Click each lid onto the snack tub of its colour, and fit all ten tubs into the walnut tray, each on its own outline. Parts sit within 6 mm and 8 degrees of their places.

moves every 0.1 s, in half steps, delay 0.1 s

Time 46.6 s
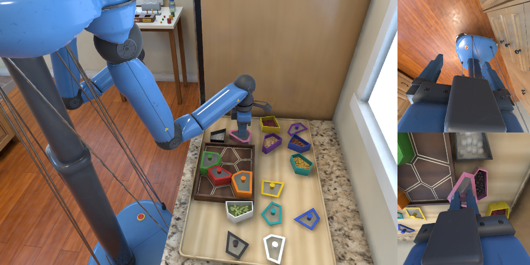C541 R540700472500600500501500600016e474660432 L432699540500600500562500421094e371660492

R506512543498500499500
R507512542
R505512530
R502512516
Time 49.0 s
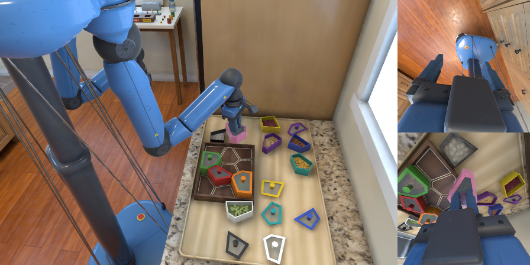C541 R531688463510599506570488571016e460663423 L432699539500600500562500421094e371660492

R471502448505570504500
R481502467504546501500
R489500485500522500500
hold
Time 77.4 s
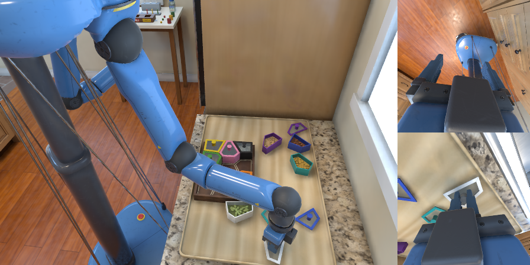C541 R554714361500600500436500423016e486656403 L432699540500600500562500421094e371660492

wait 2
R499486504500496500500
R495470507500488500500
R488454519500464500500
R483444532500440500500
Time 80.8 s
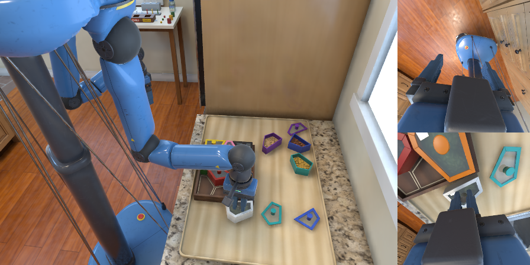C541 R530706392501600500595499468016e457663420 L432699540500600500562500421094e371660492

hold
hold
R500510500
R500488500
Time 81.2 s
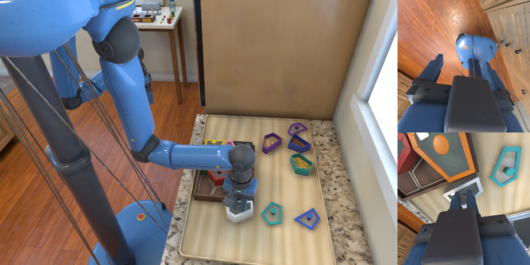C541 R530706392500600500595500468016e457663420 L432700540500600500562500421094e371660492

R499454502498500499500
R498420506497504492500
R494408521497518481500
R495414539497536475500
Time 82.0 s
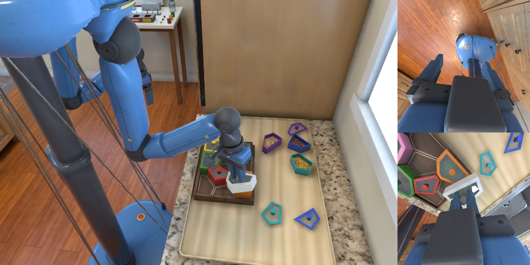C541 R531683407518598496563486424016e451663422 L432699540500600500562500421094e371660492

R517502571519574497500
R515500571520574499500
R515498571520574499500
R517502571520574499500
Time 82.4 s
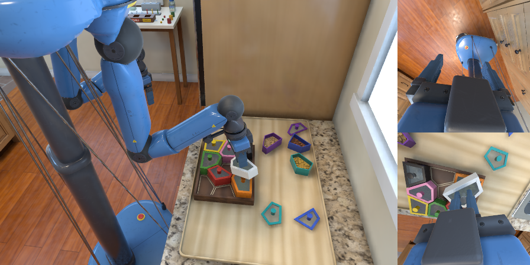C541 R535683423518598500512497401016e454663421 L432699540500600500562500421094e371660492

R517512569517572505500
R519520561514566508500
R514522545510550508500
R510522528505532509500
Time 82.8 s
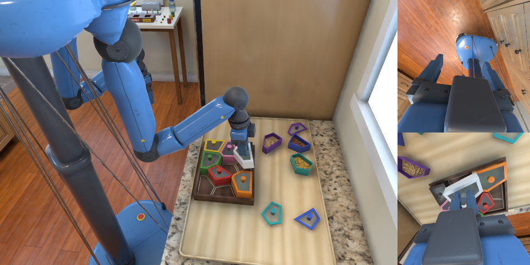C541 R538687436514599502464506407016e459663422 L432699540500600500562500421094e371660492

R504512512504514506500
R499502504501504503500
hold
R500500500
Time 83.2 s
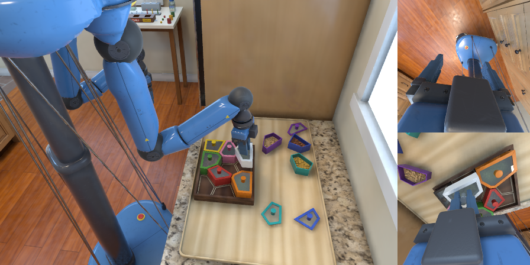C541 R538688438511599502458506409016e461663422 L432699540500600500562500421094e371660492

hold
hold
R500506500502500501500
R502514501500500504500
R504524500499500508500
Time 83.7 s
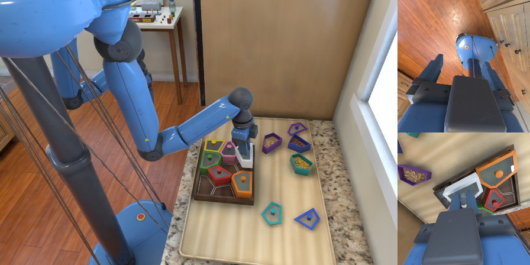C541 R539690438510599502458506409016e461663422 L432699540500600500562500421094e371660492

R504534500497500512500
R504542501497500512500
R504540501499500508500
R500528500500500504500
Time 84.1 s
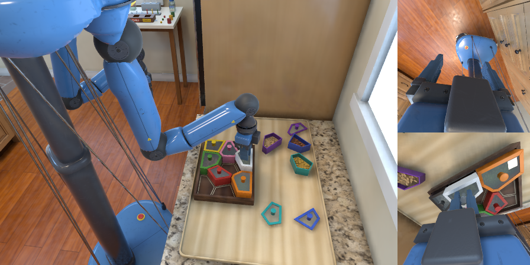C541 R540699438501600500458501409016e464663423 L432699540500600500562500421094e371660492

R498518499499500502510
R498510499500500500504
hold
R500500500
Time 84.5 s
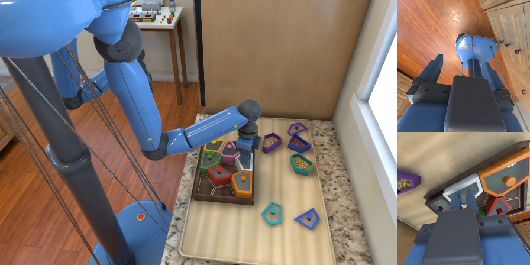C541 R540702438500600500458501409021e464663422 L432699540500600500562500421094e371660492

hold
hold
R500500500
hold
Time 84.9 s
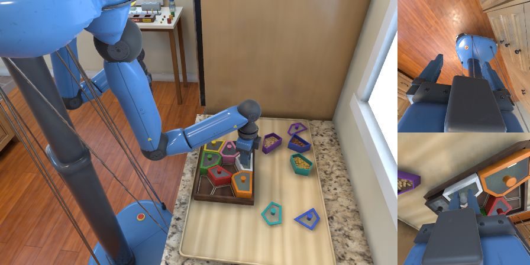C541 R540702438500600501458501409020e464663422 L432699540500600500562500421094e371660492

hold
R500490500500500500513
R500478500
R500470500499500497500
R501468498500498494500
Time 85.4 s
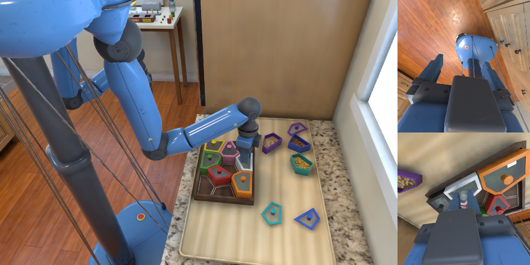C541 R540698438501600500458501409026e464662423 L432699540500600500562500421094e371660492

R510478487500494496500
R523490470500490500500
R544498449499480502500
R562500430499468502500
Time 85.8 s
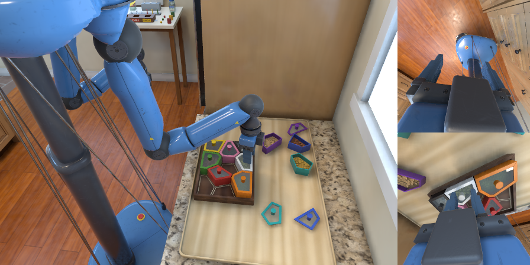C541 R547695430502600501469501405033e469662422 L432699540500600500562500421094e371660492

R572502417499462504500
R574504411499458504500
R575510409497454501500
R575518409498454499500
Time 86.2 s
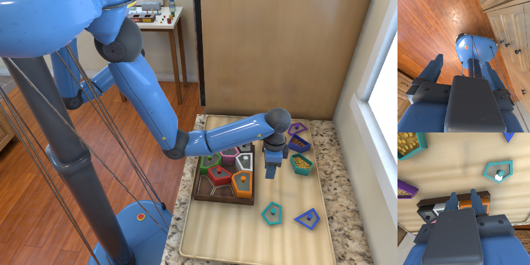C541 R562696413500600501498501400033e485658419 L432699540500600500562500421094e371660492

R575524409498452499500
R575530409498450499500
R573532415498450499500
R567530424498454499500
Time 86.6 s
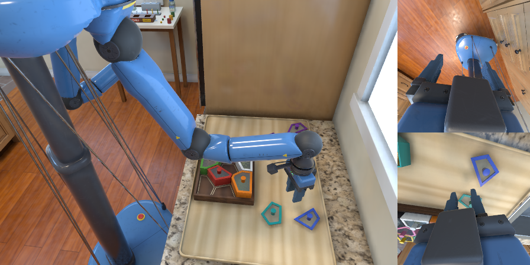C541 R580703391499600500538500408033e501650411 L432699540500600500562500421094e371660492

R548522444499466497500
R529512464501478498500
R512504486500488500500
R503500497498496499500
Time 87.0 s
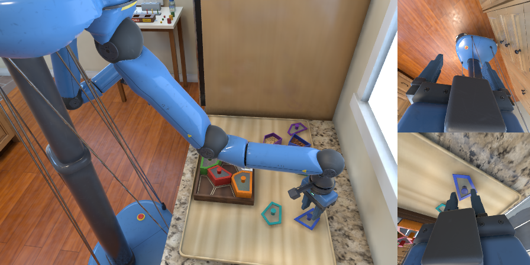C541 R586706384499600501551501414033e509644406 L432699540500600500562500421094e371660492

hold
hold
R500526500
R500550500501502498467
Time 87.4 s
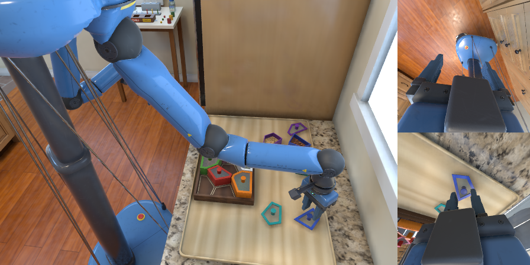C541 R586708385500600500552500414033e509644406 L432699540500600500562500421094e371660492

R500540500
R500518500
hold
hold
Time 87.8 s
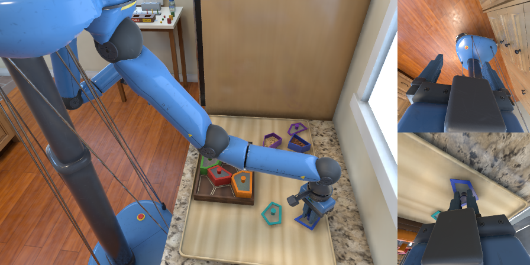C541 R586714385500600500551500414016e509644406 L432699540500600500562500421094e371660492

R500502500
hold
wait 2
R501492503
R501478509499504502500
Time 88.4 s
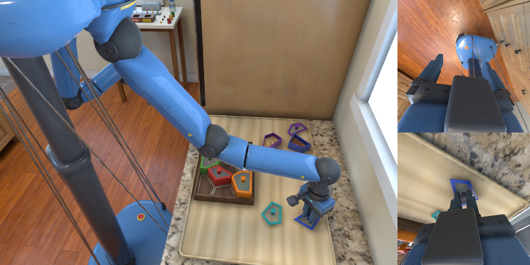C541 R586713385501600500551500414016e509644406 L432699540500600500562500421094e371660492

R503462529499516502500
R508452555500530500500
R511450584500546500500
R513454607500558500500
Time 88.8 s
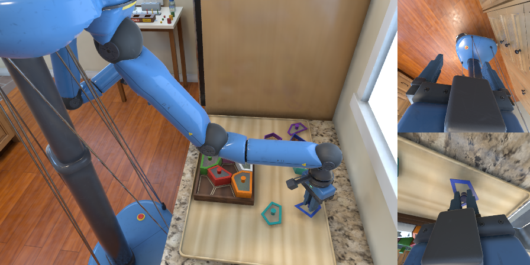C541 R588702400500600500525500403016e509645411 L432699540500600500562500421094e371660492

R516470616500562500500
R515486618502564501500
R516494616502564501500
R516498616500566500500
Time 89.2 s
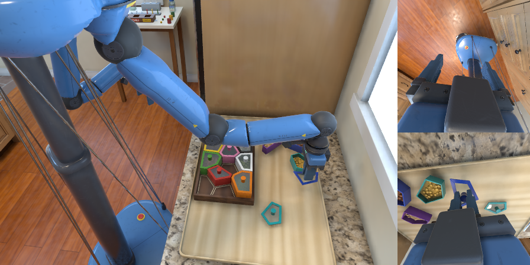C541 R591699426500600499476499403016e511644422 L432699540500600500562500421094e371660492

R518500617501566498500
R516500616501566498500
R516498612503564499500
R514498600502558501500
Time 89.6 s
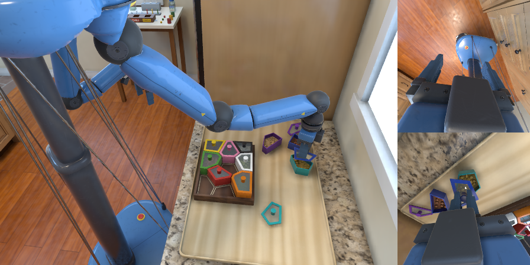C541 R594699448500600500437500422016e516639433 L432699540500600500562500421094e371660492

R510498573500544500500
R506500545501528498500
R503500520
hold
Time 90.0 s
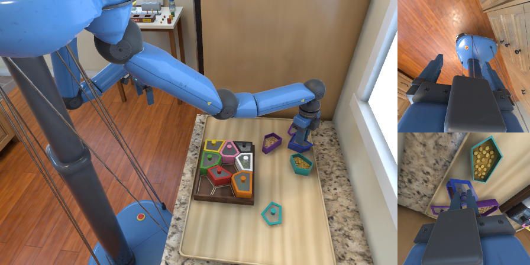C541 R595699460500600500421500439016e518635439 L432699540500600500562500421094e371660492

hold
hold
R503506520499502502500
R506512539
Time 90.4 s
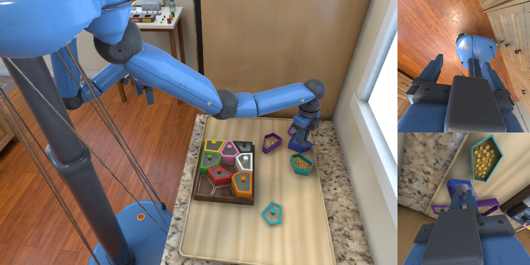C541 R595700462500600500421500439016e519634439 L432699539500600500562500421094e371660492

R506512539
R502512527
R501512513
R499512502
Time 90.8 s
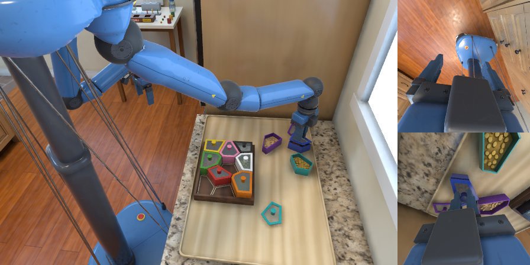C541 R596703468499600499421499439016e522630443 L432699540500600500562500421094e371660492

R499512497
R501514498
R500514500
R500516500
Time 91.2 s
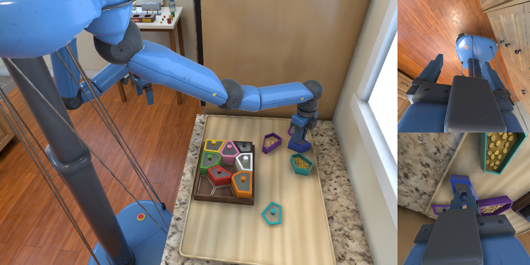C541 R596705468500600500421500439016e523629443 L432699540500600500562500421094e371660492

R498526499
R498534499
R498536499
hold
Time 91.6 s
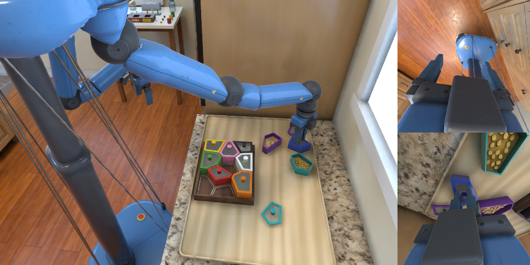C541 R596706468501600500421501439017e524627444 L431699539501600500562500421094e371660492

hold
hold
R498510499
R499488497
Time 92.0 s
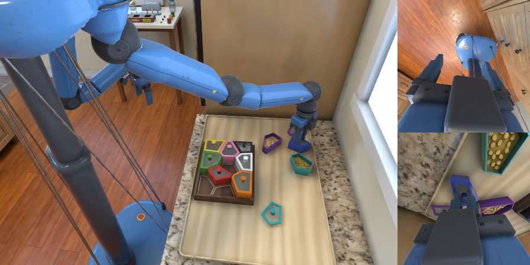C541 R596706468501600500421500439016e523629443 L431699540500600500562500421094e371660492

R493456491501504503500
R482428480500512500500
R458442453500524500500
R441470427500536500500
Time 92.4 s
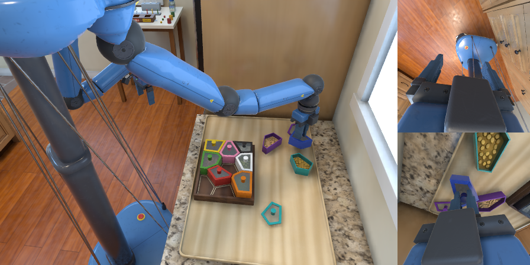C541 R593696463500600500415500447016e516638439 L433699540500600500562500421094e371660492

R431490410500548500500
R425498401499554502500
R426502399499556502500
R426502399499558502500
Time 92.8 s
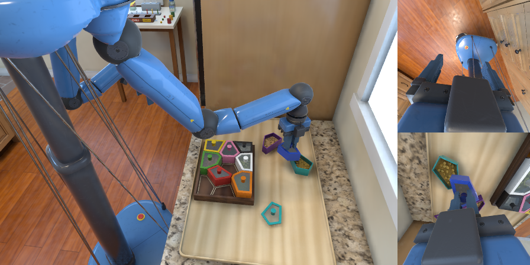C541 R577694442500600501401501483016e500651428 L432699540500600500562500421094e371660492

R425502401499558502500
R429500409499554502500
R447498434498542499500
R467500459498528499500
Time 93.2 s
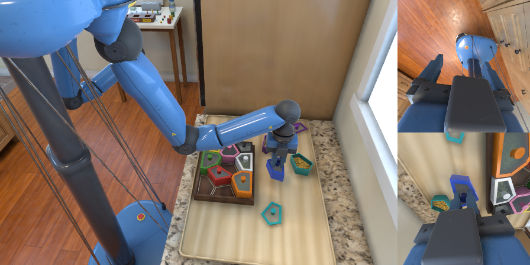C541 R562694422501600500403501524016e486658421 L432699540500600500562500421094e371660492

R485502479499514502500
hold
R500500500
hold
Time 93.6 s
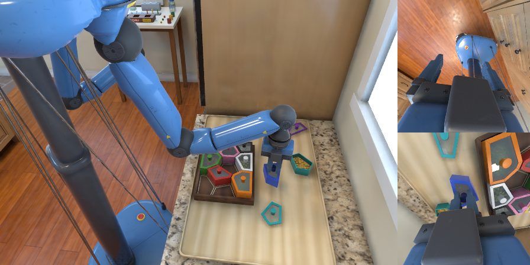C541 R561695420500600500404500528016e485658421 L432699540500600500562500421094e371660492

hold
hold
R498498499
hold
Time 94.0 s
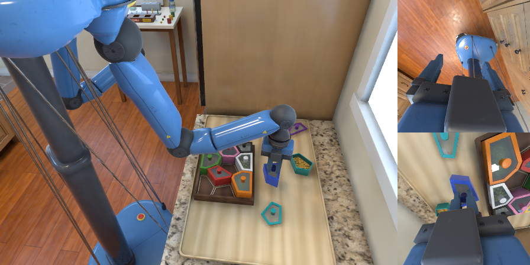C541 R561694420500600500404500528016e485658421 L432699540500600500562500421094e371660492

hold
B500501500
B504504500
R498498499 B510509500
B516516500
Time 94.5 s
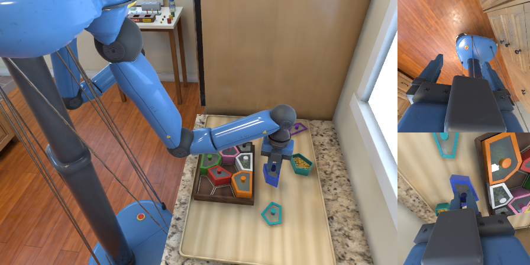C541 R561694421500600501404500528016e485658423 L432699541500600500562500421094e372660494

B522522500
B528527501
B532530501
B534533500
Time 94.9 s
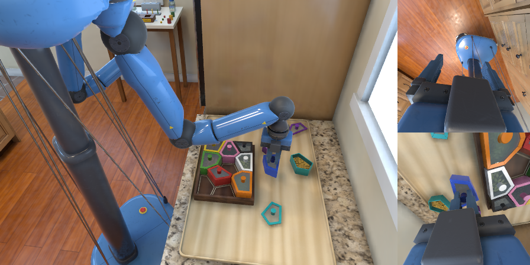C541 R563694436500600500404500528016e487658440 L434699556500600500562500421094e374660510

B536535500
B537536501
B536534501
B534532500
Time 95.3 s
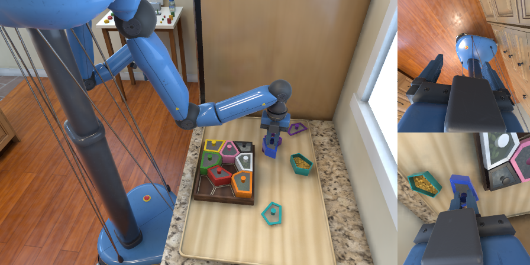C541 R566694459500600500404500527016e490658462 L437699578500600500562500422094e377660533

B530530500
B526526500
B521520500
B516514500
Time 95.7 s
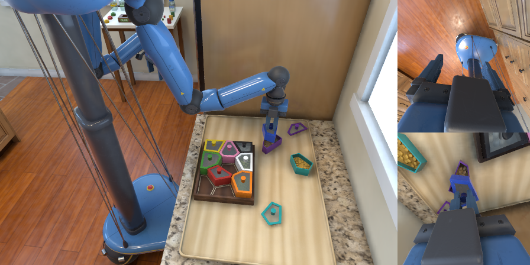C541 R569694478500600500404500527016e492658479 L440700597500600500562500422094e379660550

B509509500
hold
hold
hold
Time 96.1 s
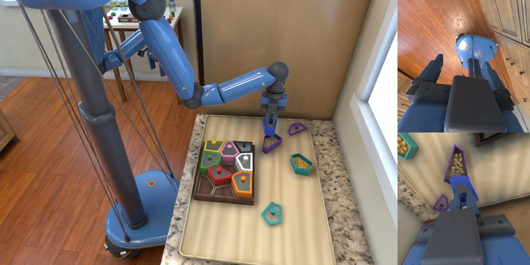C541 R569694482500600500404500527016e493658482 L440699601500600500562500422094e379660553

hold
hold
hold
R490490492499506497500 B500500500
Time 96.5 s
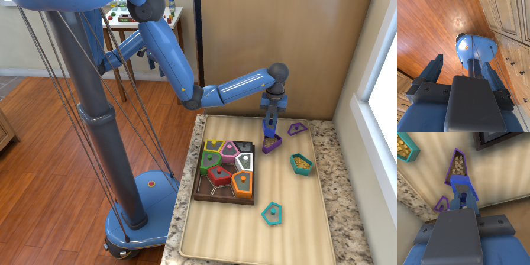C541 R569694481500600500404500527016e493658482 L440699600500600500562500421094e379660553

R477478471500514494500
R455466445500526485500
R435460425499536480500
R426460415499544480500
